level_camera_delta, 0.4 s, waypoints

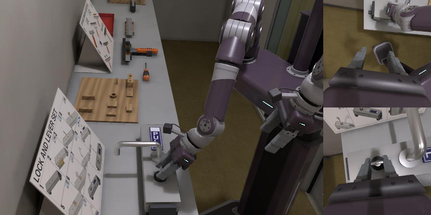R 65 773 786, -58 81 -5, -8 0 100, 35. L 322 533 684, -33 93 14, 3 -14 99, 60. Base. Camera 879, 5 56 83, 100 -8 0

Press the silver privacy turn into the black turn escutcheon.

R501511501500500500466 L501500500 B500500500
